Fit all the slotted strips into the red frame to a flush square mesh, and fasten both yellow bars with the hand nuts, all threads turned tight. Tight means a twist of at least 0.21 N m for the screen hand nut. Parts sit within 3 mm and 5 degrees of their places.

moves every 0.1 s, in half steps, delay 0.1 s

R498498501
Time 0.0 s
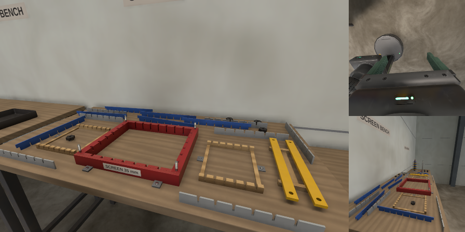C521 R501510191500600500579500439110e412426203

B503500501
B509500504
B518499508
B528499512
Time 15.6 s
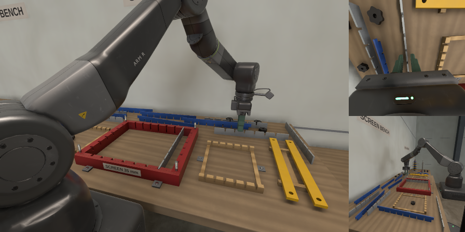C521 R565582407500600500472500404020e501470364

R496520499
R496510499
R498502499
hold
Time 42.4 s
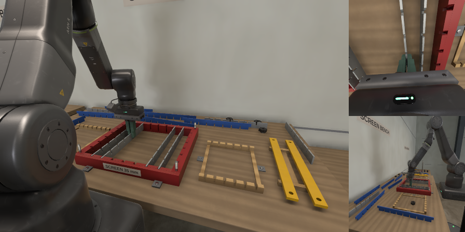C521 R452583403500600500405500530004e437442361

hold
R501500498
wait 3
R499484498
R498466499
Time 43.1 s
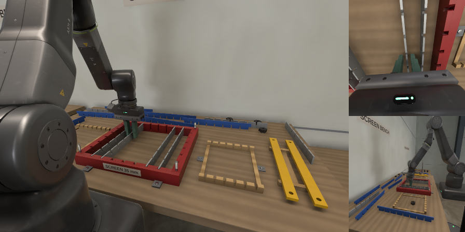C521 R452583402500600500405500530020e437442361

R496442505500504500500
R489428516500512500500
R473434542500526500500
R454454570500540500500
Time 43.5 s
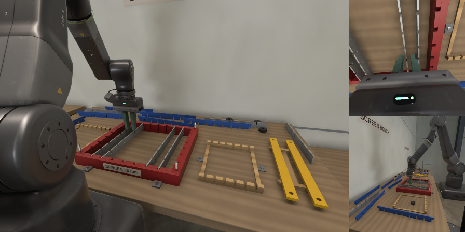C521 R450570405500600500407500536020e436437352

R440476597500554500500
R428492614500564500500
R423500619499568502500
R423500619500570500500
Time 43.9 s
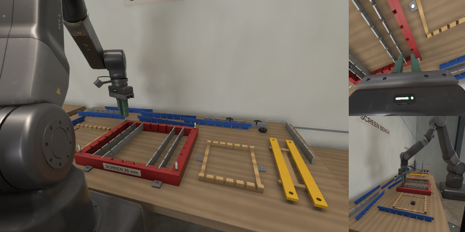C521 R436566427500600500429501571020e429444363

R425498619500570500500
R425500619502570501500
R425500619502570501500
R425500618502570501500
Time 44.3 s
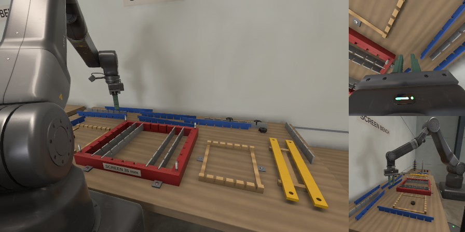C521 R420566453501600499474501597020e420459378

R428502614502566501500
R436510604502560501500
R449526579502548501500
R468538553502532501500
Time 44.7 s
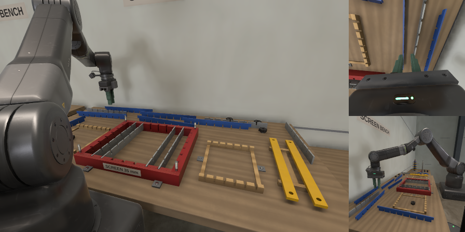C521 R405568477501600499520501598020e413481391

R486538527504516501500
R496530507
R501514498
R501504498500500500500
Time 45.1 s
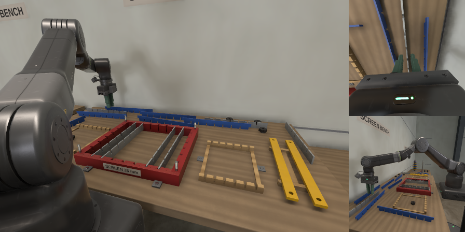C521 R402576482500600500531500595020e411488394

R502500499
hold
hold
hold
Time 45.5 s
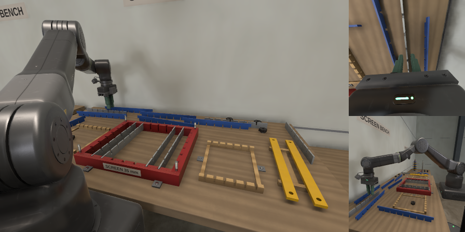C521 R402576482500600500531500595020e411489394

R501496498
R501494496
hold
hold
R502500499
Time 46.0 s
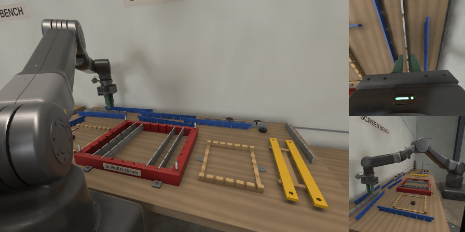C521 R402576482500600500531500595020e411488394

hold
R502504499
R501512496
R501522496
